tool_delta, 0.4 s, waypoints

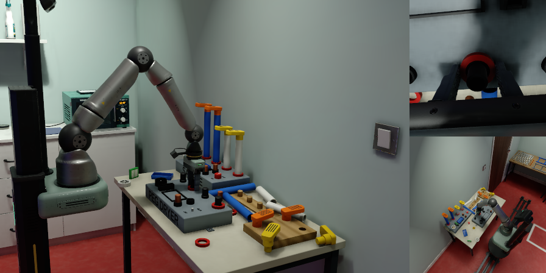R -35 588 1660, 0 100 -1, -46 1 89, 49. Base. Camera 662, 0 22 98, 100 -2 0

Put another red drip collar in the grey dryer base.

R500500500500500500512 B500500500
